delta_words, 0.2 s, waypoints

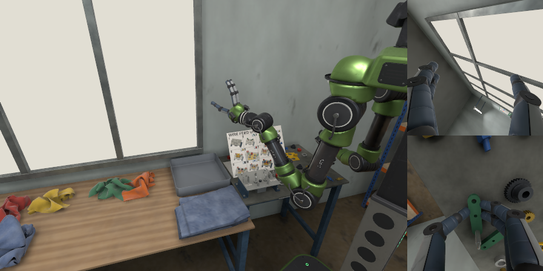R 837 907 1271, -3 100 0, -100 -3 -3, 17, tips 0 -18 145, 12 17 146, -12 17 146. L 80 293 998, -58 -62 53, -46 79 41, 126, tips 0 75 145, 12 -74 147, -12 -74 147. Base. Camera 924, 0 45 89, 100 1 0

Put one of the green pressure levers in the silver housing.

R up 3 near 1 tipaway 0 close 14t500510496i500491497m500491497 L right 0i500500500m500500500 B500500500
